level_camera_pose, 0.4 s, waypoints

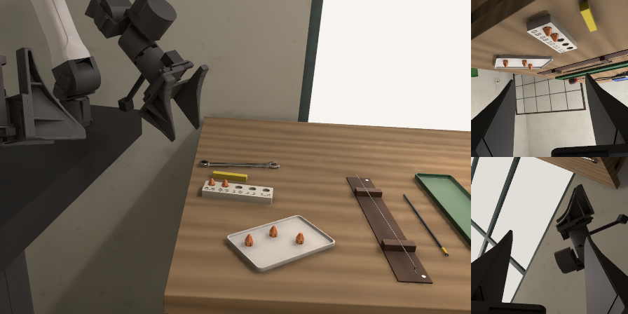R -211 215 538, 65 20 73, -74 34 57, 75. L -83 292 802, 67 64 -38, 52 -4 85, 73. Camera 403, 2 39 92, 100 -6 0
R447554384565520573426534557075 L479573451567564462552496585073

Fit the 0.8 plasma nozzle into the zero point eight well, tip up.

done
